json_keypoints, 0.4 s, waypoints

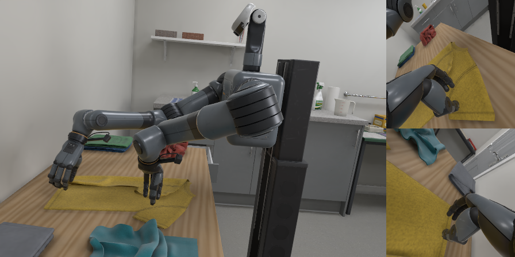R 653 130 839, 20 -12 -97, 13 99 -9, 33, tips 17 22 124, 26 72 125, 6 72 125, -15 72 121. L 351 203 841, 1 13 -99, 3 99 13, 33, tips 17 -22 123, 26 -72 125, 6 -72 125, -15 -72 121. Base. Camera 277 1073 1277, -4 -97 -22, -100 2 9
{"right": {"points": [629.9, 144.0, 956.3, 649.9, 103.3, 842.0, 657.0, 155.8, 837.0], "thumb": [16.5, 22.1, 123.9], "index": [25.8, 71.9, 124.7], "middle": [5.6, 71.8, 124.8], "ring": [-14.9, 72.4, 121.2]}, "left": {"points": [350.0, 187.2, 959.8, 352.0, 229.0, 844.3, 350.3, 176.3, 837.4], "thumb": [17.1, -22.2, 123.0], "index": [25.8, -71.7, 124.6], "middle": [5.6, -72.0, 124.8], "ring": [-14.8, -72.2, 120.5]}, "base": [0.0, 0.0, 0.000]}

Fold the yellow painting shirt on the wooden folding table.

{"right": {"points": [622.1, 198.4, 945.4, 648.4, 169.1, 829.0, 657.6, 221.9, 830.1], "thumb": [16.6, 21.8, 123.9], "index": [25.7, 72.1, 124.8], "middle": [5.6, 72.2, 124.8], "ring": [-15.2, 73.2, 121.3]}, "left": {"points": [314.6, 263.0, 946.8, 312.4, 289.6, 826.8, 315.9, 236.3, 826.8], "thumb": [17.1, -22.0, 123.1], "index": [25.6, -72.0, 124.4], "middle": [5.6, -72.4, 124.6], "ring": [-15.3, -72.5, 120.5]}, "base": [0.1, 0.0, 0.000]}
